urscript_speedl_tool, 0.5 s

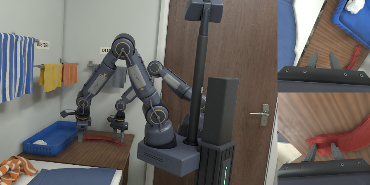R -90 527 1593, -1 100 0, -81 -1 58, 44. L -263 415 1255, -13 92 36, -29 -38 88, 33. Base. Camera 552, 1 13 99, 100 -8 0

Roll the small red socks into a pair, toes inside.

speedl(in_tool([0.001, 0.000, 0.003, 0.00, 0.00, 0.02]), a=5) # right
rq_move(153) # right
speedl(in_tool([-0.005, -0.009, -0.002, 0.01, -0.02, 0.06]), a=5) # left
rq_move(178) # left
set_base([0.000, 0.000, 0.000])
